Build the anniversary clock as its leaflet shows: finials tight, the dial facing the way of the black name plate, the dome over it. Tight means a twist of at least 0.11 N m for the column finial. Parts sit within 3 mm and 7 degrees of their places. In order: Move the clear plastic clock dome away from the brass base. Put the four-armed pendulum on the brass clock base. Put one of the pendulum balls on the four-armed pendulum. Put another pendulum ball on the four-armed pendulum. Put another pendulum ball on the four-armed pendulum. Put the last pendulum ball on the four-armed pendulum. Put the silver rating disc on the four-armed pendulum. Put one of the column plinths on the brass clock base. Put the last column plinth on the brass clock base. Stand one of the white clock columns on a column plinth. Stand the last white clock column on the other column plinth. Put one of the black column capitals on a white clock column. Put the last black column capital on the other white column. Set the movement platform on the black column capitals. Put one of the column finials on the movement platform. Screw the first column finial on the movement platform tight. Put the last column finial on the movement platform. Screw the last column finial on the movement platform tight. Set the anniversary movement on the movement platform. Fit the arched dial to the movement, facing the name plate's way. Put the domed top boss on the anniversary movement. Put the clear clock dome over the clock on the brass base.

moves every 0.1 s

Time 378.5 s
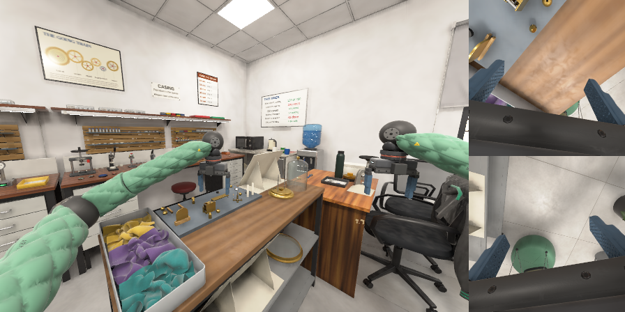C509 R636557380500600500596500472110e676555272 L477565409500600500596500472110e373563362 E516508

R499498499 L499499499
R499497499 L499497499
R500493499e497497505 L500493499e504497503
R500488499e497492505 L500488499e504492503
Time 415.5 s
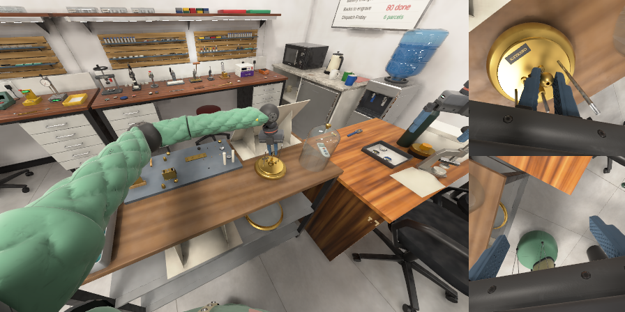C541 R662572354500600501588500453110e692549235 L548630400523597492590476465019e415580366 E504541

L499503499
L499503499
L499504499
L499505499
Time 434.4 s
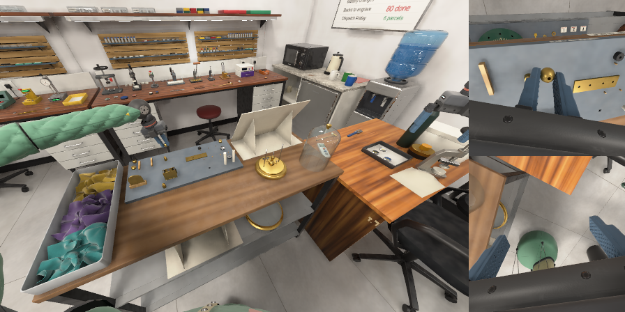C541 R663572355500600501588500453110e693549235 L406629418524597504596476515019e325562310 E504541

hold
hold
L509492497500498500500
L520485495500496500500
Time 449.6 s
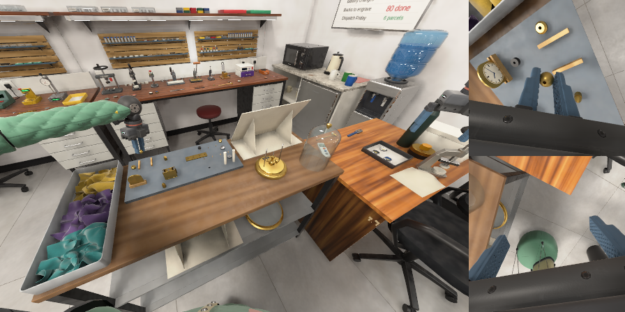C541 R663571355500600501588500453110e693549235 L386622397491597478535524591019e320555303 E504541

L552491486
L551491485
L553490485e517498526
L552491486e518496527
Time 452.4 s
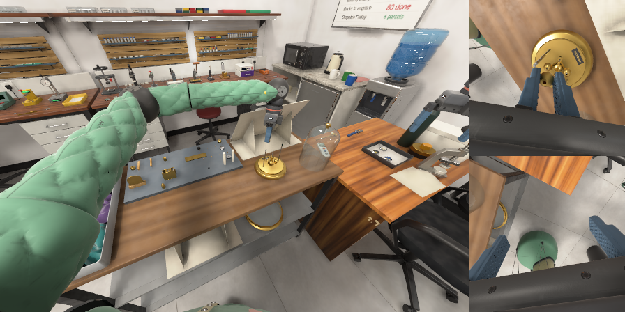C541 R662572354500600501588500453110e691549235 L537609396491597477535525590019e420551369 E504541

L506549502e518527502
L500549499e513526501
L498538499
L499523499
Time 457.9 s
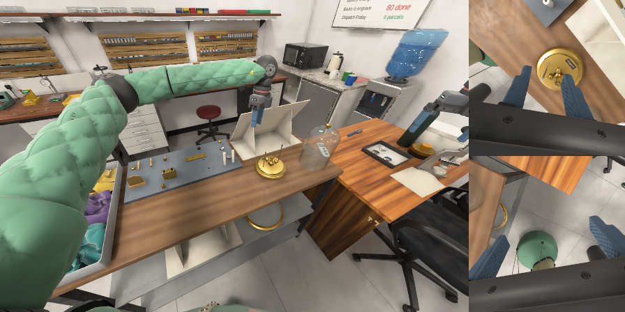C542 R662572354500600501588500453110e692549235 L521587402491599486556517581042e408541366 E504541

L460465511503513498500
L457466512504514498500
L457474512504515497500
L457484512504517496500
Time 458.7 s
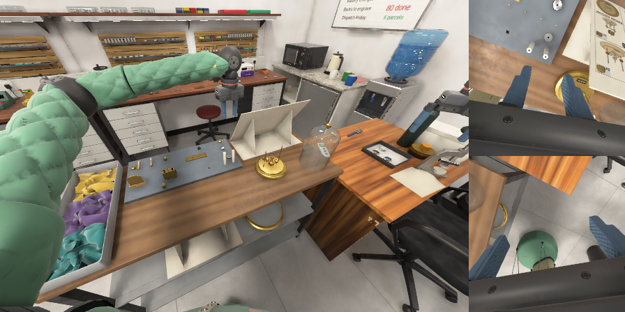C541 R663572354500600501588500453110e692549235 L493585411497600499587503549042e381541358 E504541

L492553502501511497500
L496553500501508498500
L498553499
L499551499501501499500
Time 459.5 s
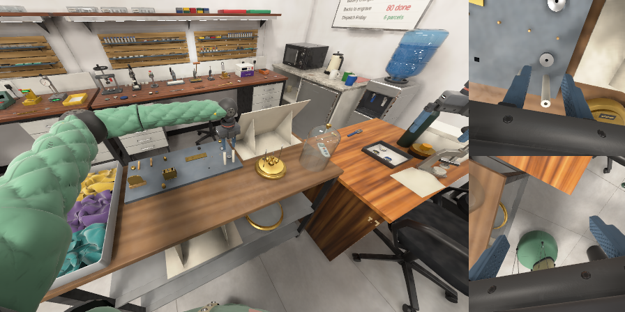C541 R663572354500600501588500453110e692549234 L491631412500600500591500541042e377564356 E504541

L499536499e508517502
L499521499
L499508499
hold
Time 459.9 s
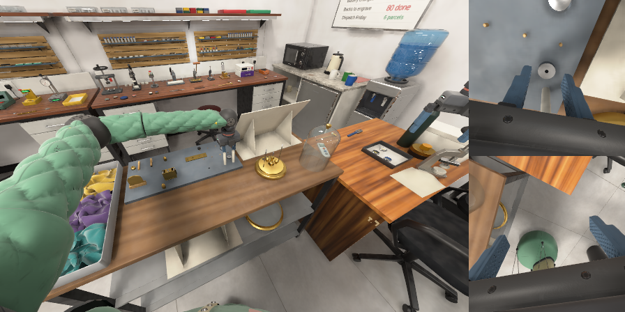C542 R663572354500600501588500453110e692549234 L491640412500600500591500541042e378568356 E504541

L499499499
hold
hold
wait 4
L499505499
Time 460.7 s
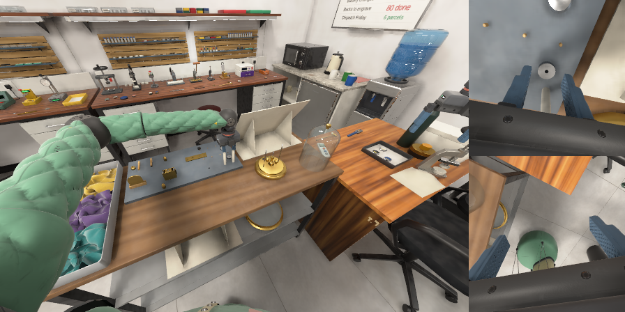C541 R663572354500600501588500453110e692549234 L491640412500600500591500541042e378569356 E504541

L499512499
L499513499
L499509499
L499504499
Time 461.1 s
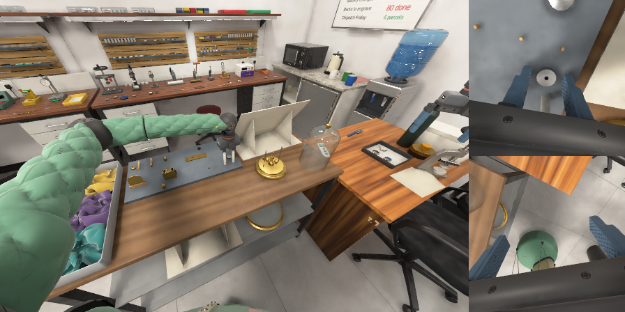C542 R663572354500600501588500453110e692549234 L492645412500600500591500541042e379571356 E504541

hold
hold
L499499499500500500475
hold
hold
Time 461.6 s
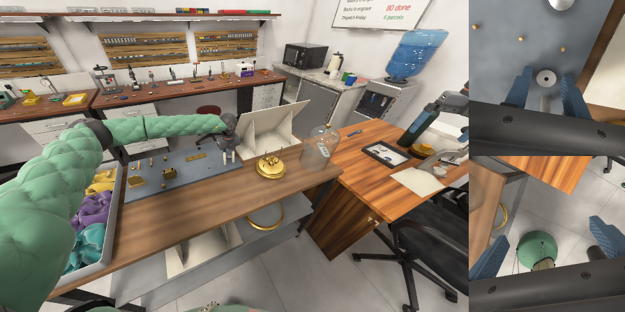C541 R663572354500600501588500453110e692549234 L492645412500600500591500541028e379571356 E504541

hold
hold
hold
L499495499500500500492
L499490499
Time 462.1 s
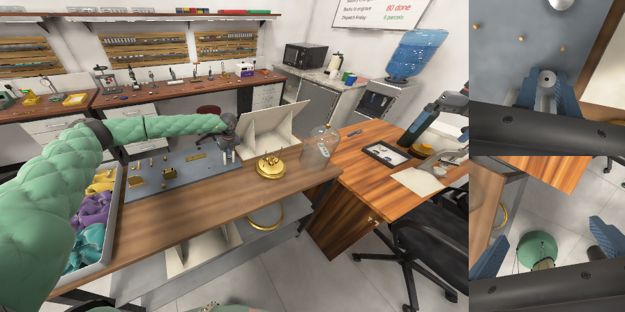C541 R663572354500600501588500453110e692549234 L492644412500600500591500541024e379571356 E504541

L499482499
L499473499
L499468499
L499469499
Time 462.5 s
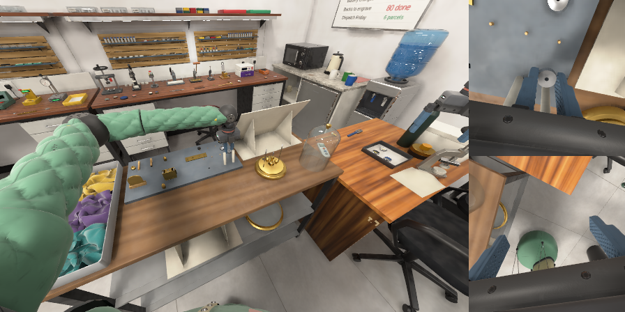C541 R663572354500600501588500453110e692549234 L491634412500600500591500541024e378567356 E504541

L499479499
hold
L499497499
hold
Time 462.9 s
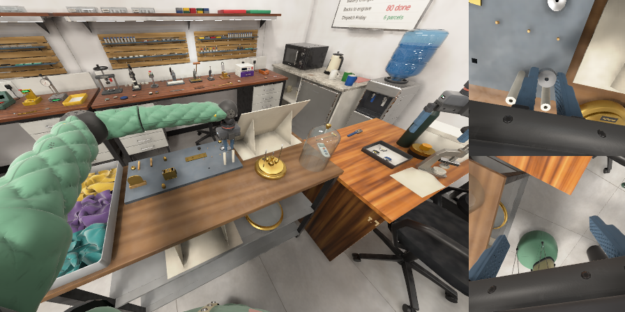C541 R663572354500600501588500453110e692549235 L491630412500600500591500541024e378564356 E504541

hold
L499489499
L499478499
L499463499
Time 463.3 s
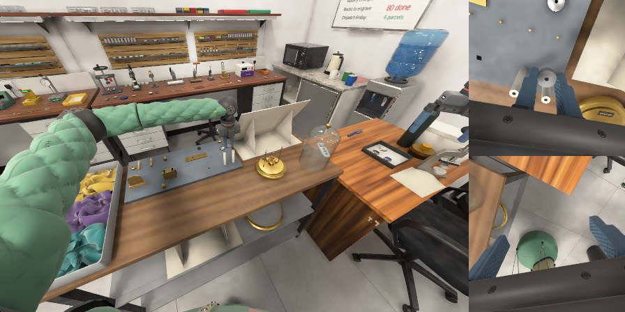C542 R663572354500600501588500453110e692549234 L491625411500600500591500541024e377563356 E504541

L499454499
L499447499
Re499500509 L500444499e507474504
L502446498500501500500e508475504
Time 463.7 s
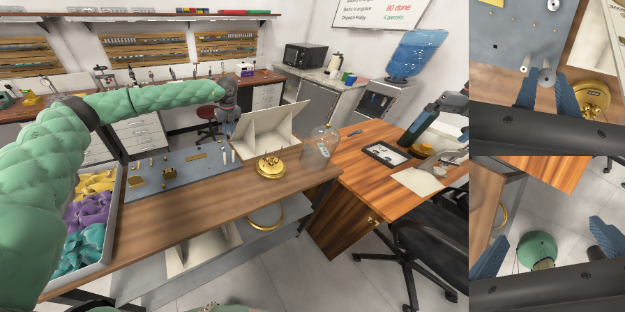C542 R663572354500600501588500453110e692549234 L492603412500600500591500540024e377553356 E504541

Re499500508 L507446497500502500500e513475506
L517452494500503500500
L527456491500504500500
L538468489500504500500
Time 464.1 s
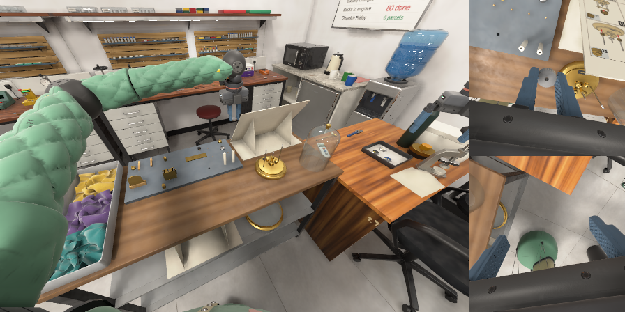C541 R663572354500600501588500453110e692549234 L500584409500600500593500536024e383543359 E504541

L545482487500505500500
L550494486500505500500
L549501486500505500500
L550509485500505500500
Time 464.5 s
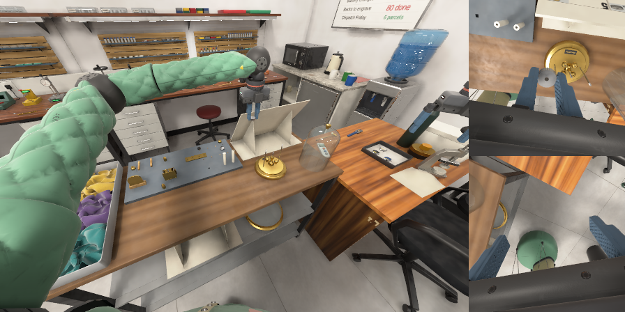C541 R662572354500600501588500453110e692549234 L521582404499600500596501529024e399541364 E504541

L547514485500505499500e546507512
L543523486500506499500
L538530489501506499500
L530539491501505500500
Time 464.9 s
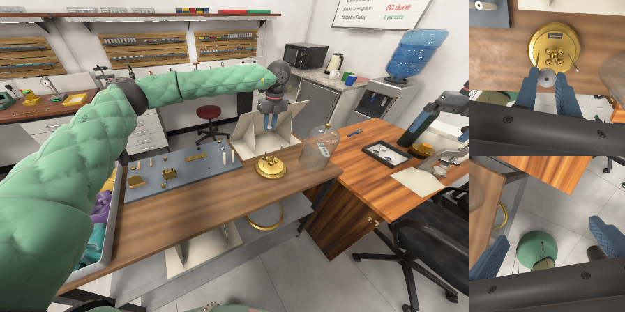C541 R662572354500600501588500453110e692549235 L539593399500600500598500521024e414544368 E504541

L523546492500504500500
L514548495500504499500
L507546497500503499500
L502534498500502499500
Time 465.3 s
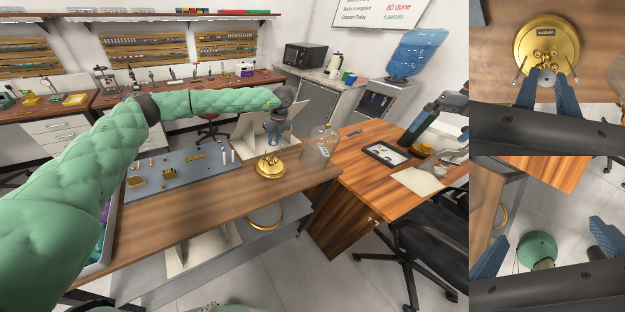C542 R662572354500600501588500453110e691549235 L545614397500600500599500517024e420555369 E504541

L500521498
L499509498
hold
L499498499
hold
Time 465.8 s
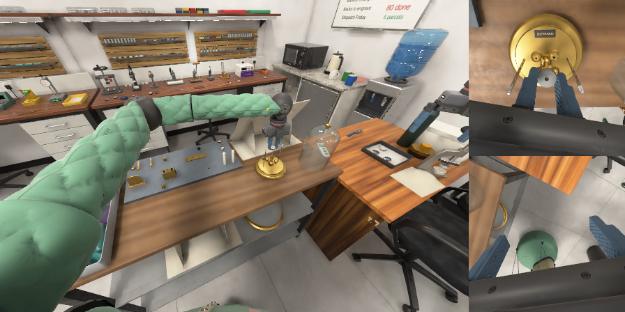C541 R662572354500600501588500453110e692549235 L545618397500600500599500516024e421558369 E504541

hold
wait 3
L500500494
L501502491
L501503491
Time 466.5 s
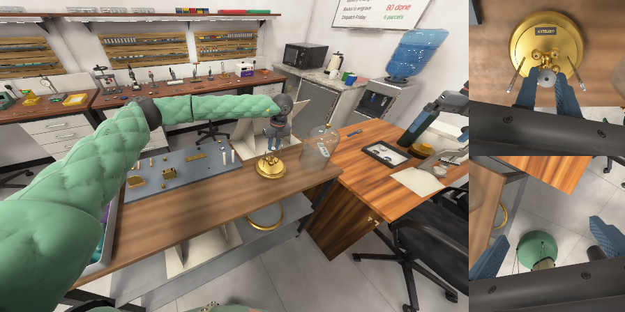C541 R662572354500600501588500453110e692549235 L545618395500600500599500516024e421559369 E504541

L500502494
L500502497
L499503499
L499504499
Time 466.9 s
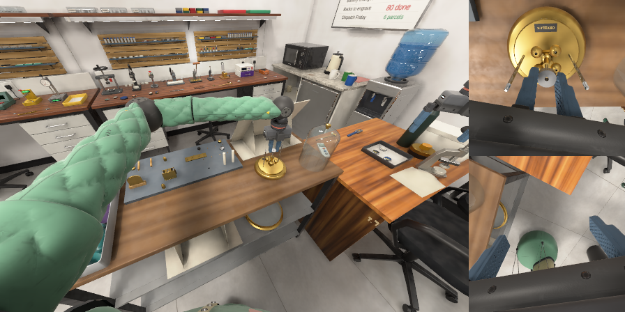C541 R662572354500600501588500453110e692549235 L546620394500600500599500516024e421560369 E504541

L499505499
L499512498
L499519498
L499518499
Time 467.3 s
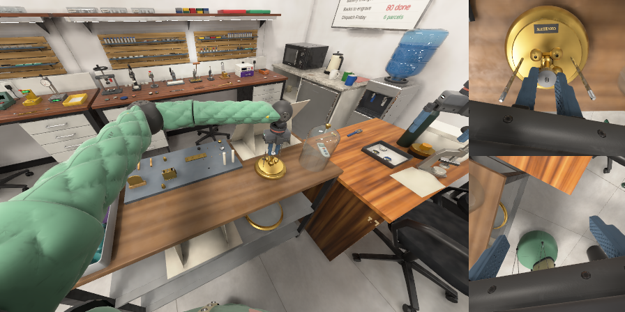C541 R662572354500600501588500453110e692549235 L546626394500600500599500516024e421563369 E504541

L499511500
L499505499
hold
hold
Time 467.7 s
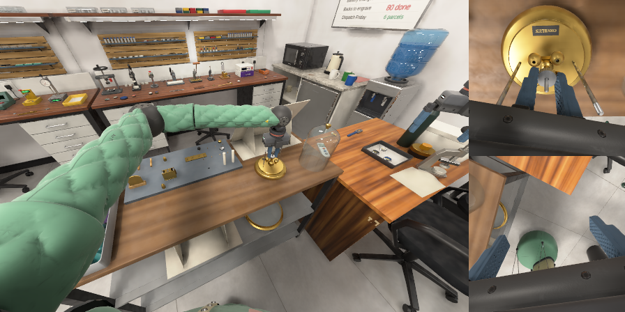C541 R662572354500600501588500453110e692549235 L546629394500600500599500516024e421564369 E504541

L499498499500500500515
L499498499500500500512
hold
hold
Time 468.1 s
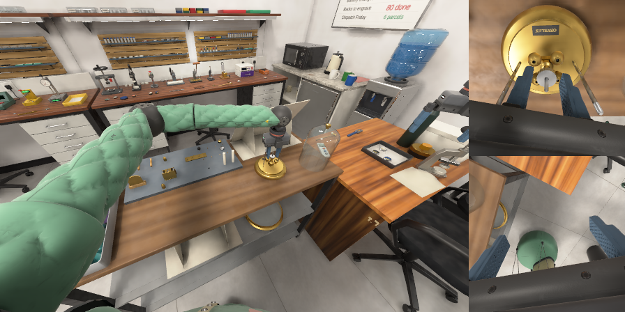C541 R662572354500600501588500453110e691549235 L546629394500600500599500516035e421564369 E504541

L498497499
L498488499
L499477499
L499461499
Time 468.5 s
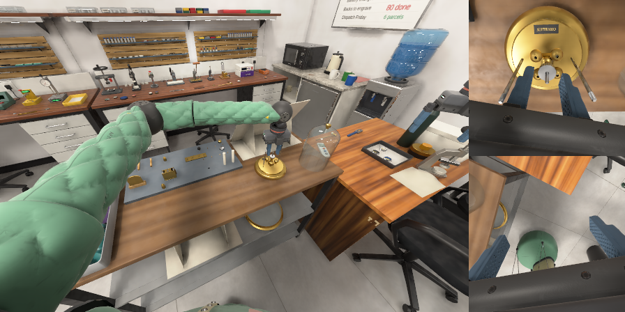C542 R662572354500600501588500453110e692549235 L545623394500600500599500516036e421562369 E504541

L499449499
L499443499
L499440499
L499441499
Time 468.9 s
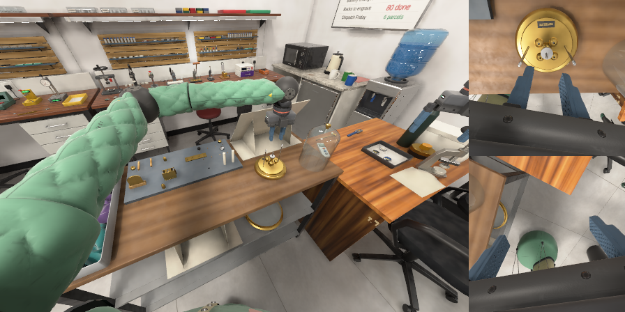C541 R662572354500600501588500453110e692549235 L545600394500600500599500516036e420551369 E504541

L499441499
L497442501499501500500e509471499
L493442505498501500500
L485448512497501500500
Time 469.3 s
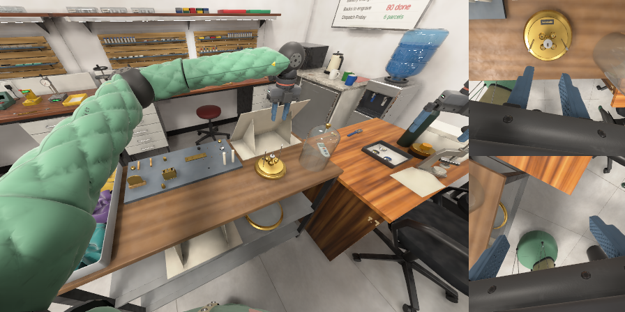C541 R662572354500600501588500453110e691549235 L544579395500600499599500515036e421538368 E504541

L477456519496501499500
L468470529495502499500
L462487535494502499500
L460502536494502499500
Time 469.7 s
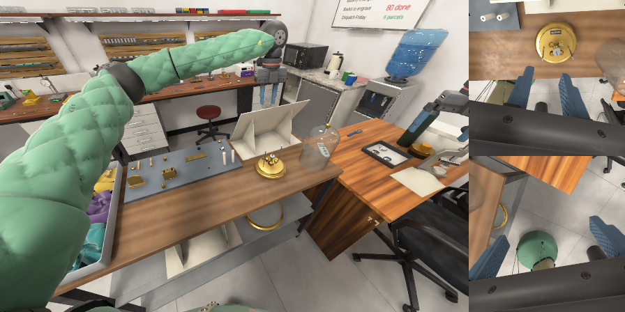C541 R662572354500600501588500453110e692549235 L531566409502599490599500512036e415534367 E504541

L460511536495502500500
L462519535496501500500
L463522534496501500500
L463525533495502499500
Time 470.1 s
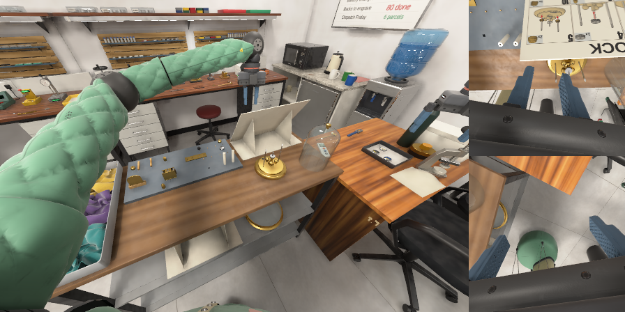C542 R662572354500600501588500453110e692549234 L516575424502599483599500510036e408540366 E504541

L463526533496502499500
L463527534496501500500
L464528532496501500500
L465529531496502500500
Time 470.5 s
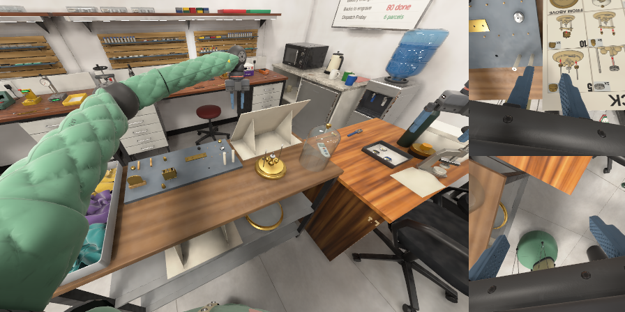C542 R662572354500600501588500453110e692549234 L501587438502597476600500508036e406547366 E504541

L465531530496502500500
L466533528496501500500
L466535526496501500500
L468540522496502500500
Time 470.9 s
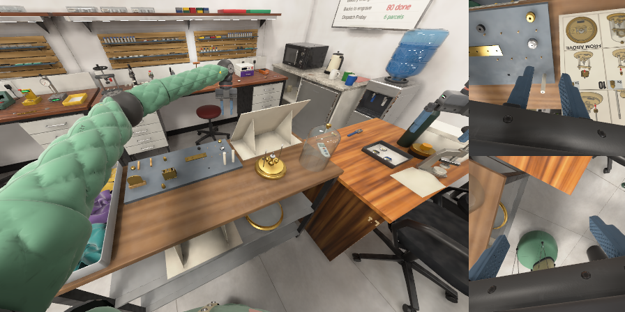C542 R662572354500600501588500453110e692549234 L487601450502595469600500506036e407553366 E504541

L470544518496502500500
L475547510496501500500
L479550503496501500500
L485550495497502500500
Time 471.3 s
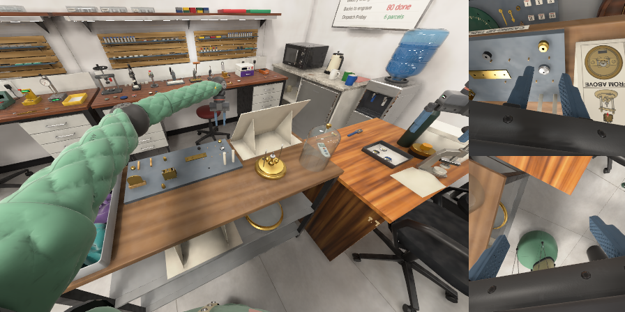C542 R662572354500600501588500453110e692549234 L478622454501593463600500504036e409563366 E504541

L490548490498501500500
L495538488498501500500
L498525489e509513500
L499509494
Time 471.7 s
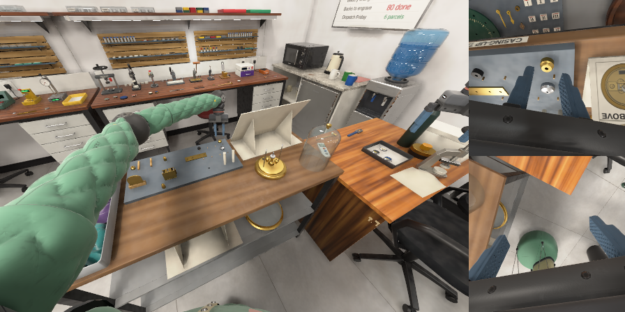C542 R662572354500600501588500453110e692549234 L476637450501592461600500502036e407571365 E504541

L498501497
hold
L499499499
hold
L500503496
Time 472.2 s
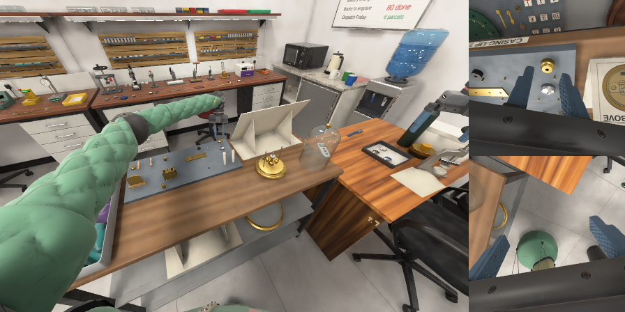C542 R662572354500600501588500453110e692549234 L476637450501592461600500502036e406571365 E504541

L500508494
L499513492
L499514492
L499511493
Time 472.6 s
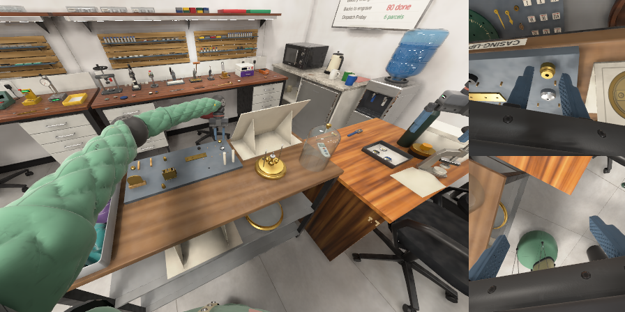C542 R662572354500600501588500453110e692549234 L476642448501592461600500502036e405574364 E504541

L500506495
hold
hold
L499498499500500499478
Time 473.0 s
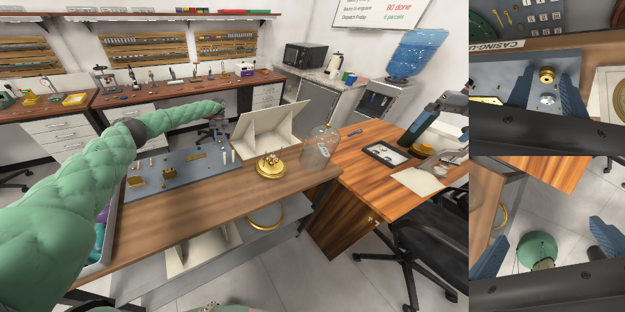C542 R662572354500600501588500453110e692549234 L477644447501592461600500502036e404575364 E504541

hold
hold
hold
hold
L499494498500500500492
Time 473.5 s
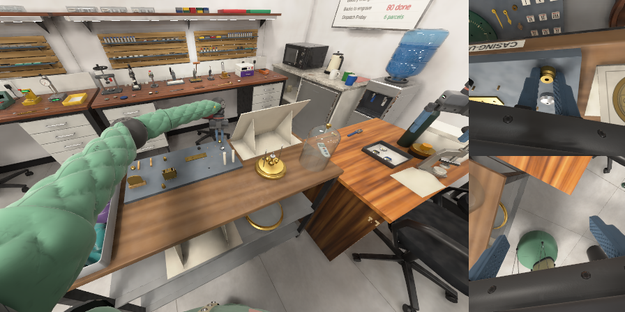C542 R662572354500600501588500453110e692549234 L476644447501592461600500502020e404575364 E504541

L499487498
L499476499
L499468499
L498467499
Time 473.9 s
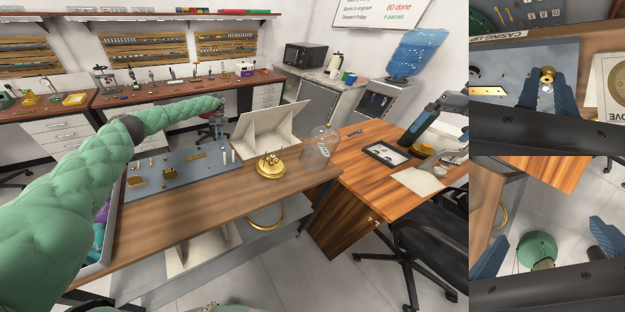C542 R662572354500600501588500453110e692549234 L477636447501592461600500502020e403571364 E504541

L498474499
L499484499
hold
hold
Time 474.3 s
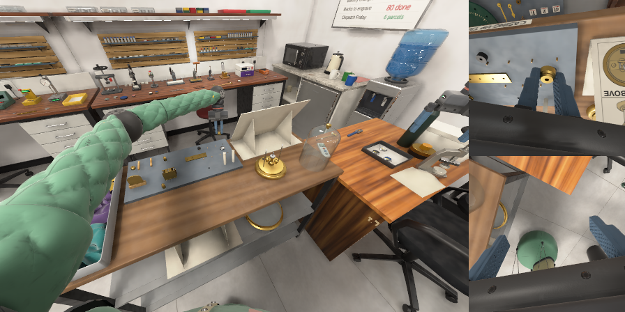C542 R662572354500600501588500453110e692549234 L476629447501592461600500502020e402568364 E504541

hold
hold
hold
L499498498
hold
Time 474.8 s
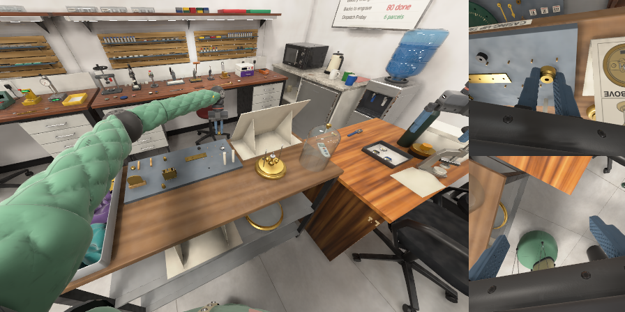C542 R662572354500600501588500453110e692549234 L476629447501592461600500502020e402568364 E504541

hold
hold
L499489498
L499478498
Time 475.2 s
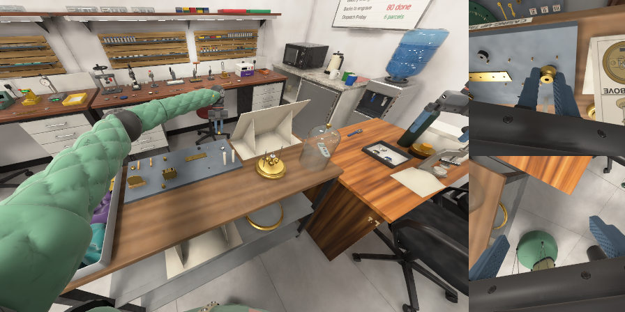C542 R662572354500600501588500453110e692549234 L477626446501592461600500502020e401567364 E504541

L499462499
L499451499
L499443499e510464504
Re499499508 L500444497e512459504
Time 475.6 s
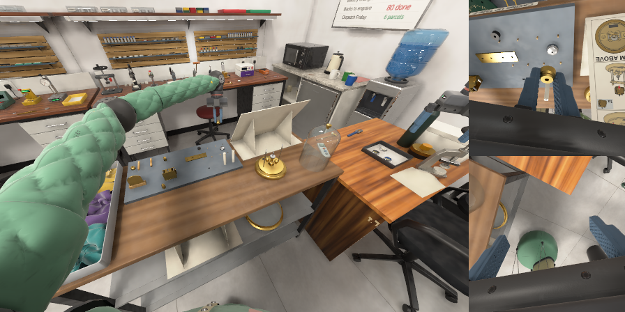C542 R663572354500600501588500453110e692549234 L477610446501592461600500502020e400558365 E504541

L503442496500502500500e515455504
L508447493500505500500e519458503
L517450489500508500500e524460503
L526455484500510500500e529462503
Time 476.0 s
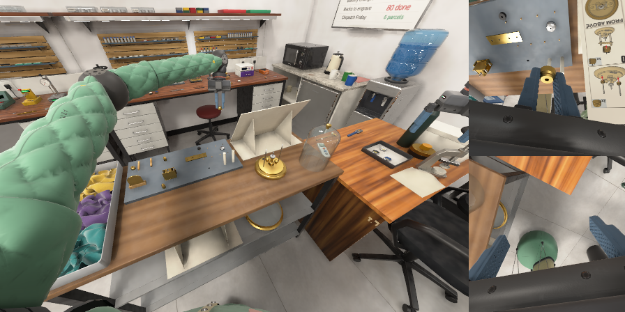C542 R663572354500600501588500453110e692549234 L480588444499592461600500496020e402538364 E504541

L534463479500511500500e532466503
L539469476500512500500e533477503
L542477474500512500500e534490505
L544482474500512500500e537492505
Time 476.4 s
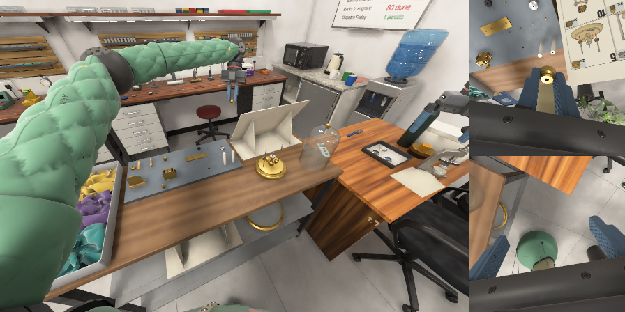C542 R662572354500600501588500453110e692549234 L499574434491592462597500477020e411526365 E504541

L544487474500512500500e540483503
L545490472499512500500e542484502
L545490472500512499500e541491503
L545492473500512499500e541499503
